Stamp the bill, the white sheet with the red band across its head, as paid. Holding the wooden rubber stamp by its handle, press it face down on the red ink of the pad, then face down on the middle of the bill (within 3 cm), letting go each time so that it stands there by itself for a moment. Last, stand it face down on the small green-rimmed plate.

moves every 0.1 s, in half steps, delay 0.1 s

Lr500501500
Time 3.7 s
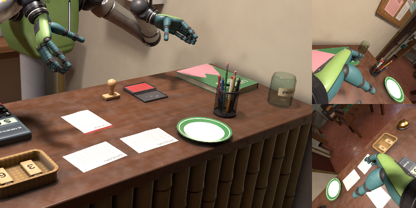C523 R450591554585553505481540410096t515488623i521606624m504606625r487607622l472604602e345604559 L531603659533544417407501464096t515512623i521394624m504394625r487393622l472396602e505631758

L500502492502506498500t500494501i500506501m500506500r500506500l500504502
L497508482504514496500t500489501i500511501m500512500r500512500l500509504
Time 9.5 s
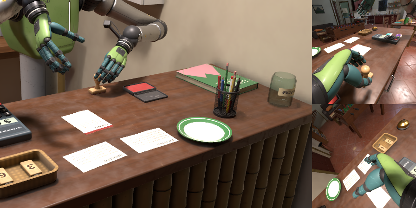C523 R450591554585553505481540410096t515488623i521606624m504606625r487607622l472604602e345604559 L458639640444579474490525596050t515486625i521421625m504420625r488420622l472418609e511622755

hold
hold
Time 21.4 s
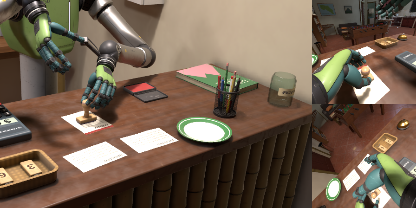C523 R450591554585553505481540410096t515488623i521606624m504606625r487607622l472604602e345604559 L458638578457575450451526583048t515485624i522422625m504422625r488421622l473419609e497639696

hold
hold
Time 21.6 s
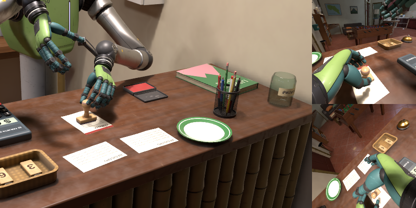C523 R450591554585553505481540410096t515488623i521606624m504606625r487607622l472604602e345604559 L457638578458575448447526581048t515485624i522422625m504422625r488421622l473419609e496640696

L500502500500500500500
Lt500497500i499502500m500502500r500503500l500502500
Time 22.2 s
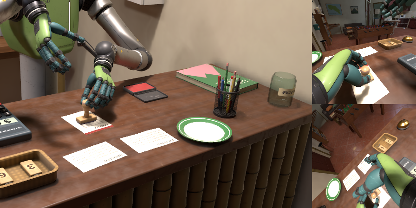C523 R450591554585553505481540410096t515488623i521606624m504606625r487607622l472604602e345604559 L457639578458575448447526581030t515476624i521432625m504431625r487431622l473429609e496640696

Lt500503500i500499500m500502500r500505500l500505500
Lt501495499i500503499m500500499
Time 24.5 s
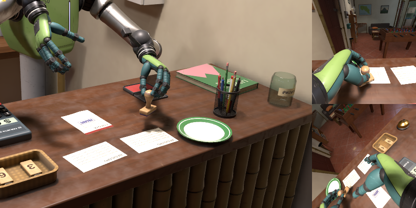C523 R450591554585553505481540410096t515488623i521606624m504606625r487607622l472604602e345604559 L509626575483574436419527552024t515473624i521434626m504433625r488439622l473437609e505629697

L608506490500474500500
L608510490500476498500
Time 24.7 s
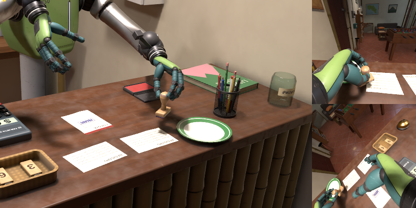C523 R450591554585553505481540410096t515488623i521606624m504606625r487607622l472604602e345604559 L521626573489575434414526544024t515473624i521434626m504433625r488439622l473437609e505628695

L604516491500476498500e501480480
L592522491500476500500
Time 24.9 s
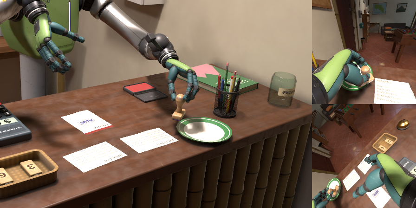C523 R450591554585553505481540410096t515488623i521606624m504606625r487607622l472604602e345604559 L533627573495575434411526537024t515473624i521434626m504433625r488439622l473437609e505626693

L576526494500476500500
L546528496500482498500
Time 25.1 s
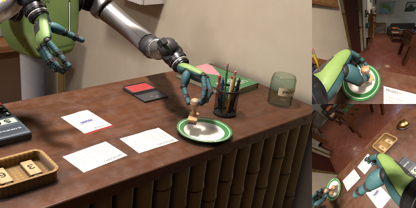C523 R450591554585553505481540410096t515488623i521606624m504606625r487607622l472604602e345604559 L544630572501575434408526529024t515473624i521434626m504433625r488439622l473437609e505624691

L522524497500486498500
L508516500
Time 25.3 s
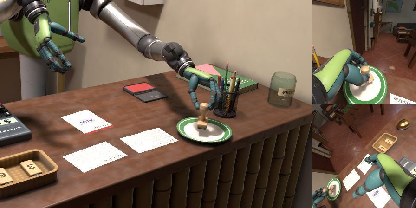C523 R450591554585553505481540410096t515488623i521606624m504606625r487607622l472604602e345604559 L550634571506575434406526521024t515473624i521434626m504433625r488439622l473437609e503624688

hold
L500500500
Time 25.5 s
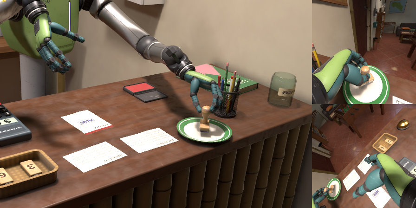C523 R450591554585553505481540410096t515488623i521606624m504606625r487607622l472604602e345604559 L551635571508575434405526519024t515473624i521434626m504433625r488439622l473437609e503625688

hold
hold
L500508498
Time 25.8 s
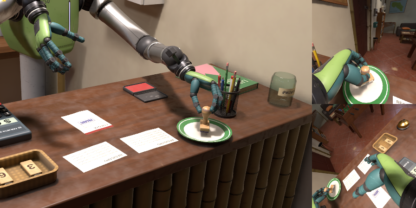C523 R450591554585553505481540410096t515488623i521606624m504606625r487607622l472604602e345604559 L551635571508575434405526519024t515473624i521434626m504433625r488439622l473437609e503625688

L500516496
L498520498
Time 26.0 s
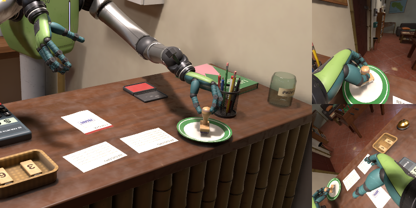C523 R450591554585553505481540410096t515488623i521606624m504606625r487607622l472604602e345604559 L551636571508575434405526519024t515473624i521434626m504433625r488439622l473437609e503625688

L500518500
L500514500
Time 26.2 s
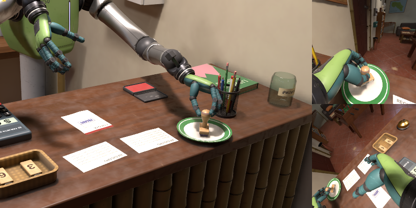C523 R450591554585553505481540410096t515488623i521606624m504606625r487607622l472604602e345604559 L551639571508575434405526519024t515473624i521434626m504433625r488439622l473437609e502626688

L500508498
L500508500500500500500
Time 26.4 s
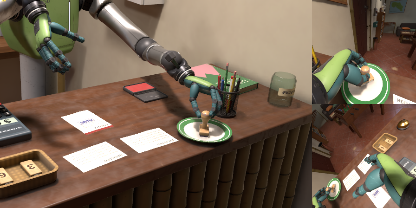C523 R450591554585553505481540410096t515488623i521606624m504606625r487607622l472604602e345604559 L551639571508575434405527519024t515473624i521434626m504433625r488439622l473437609e502626688

L500508500
hold
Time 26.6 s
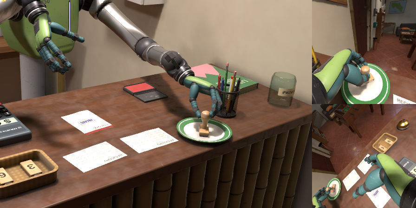C523 R450591554585553505481540410096t515488623i521606624m504606625r487607622l472604602e345604559 L551639571508574434406527519024t515473624i521434626m504433625r488439622l473437609e502626688

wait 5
L500504500t500492498i499505498m500503499
L500500500t500501500i500499500m500499500
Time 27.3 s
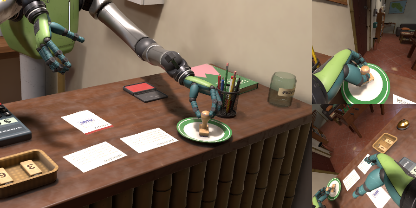C523 R450591554585553505481540410096t515488623i521606624m504606625r487607622l472604602e345604559 L551639571508574434406527519024t515473624i521434626m504433625r488439622l473437609e502626688

Lr500499500l500499500
Lt500502500i500499500m500498500r500498500l500498500
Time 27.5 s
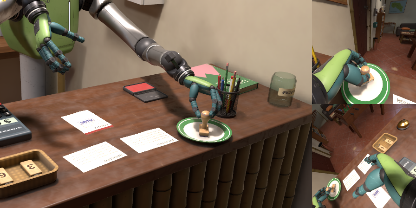C523 R450591554585553505481540410096t515488623i521606624m504606625r487607622l472604602e345604559 L551639571508575434405527519026t515474624i521433626m504433625r488439622l473437609e502626688

Lt500502500i500498500m500498500r500497500l500497500
Lt500503500i500497500m500497500r500496500l500496500
Lt500508500i500491500m500492500r500491500l500486500
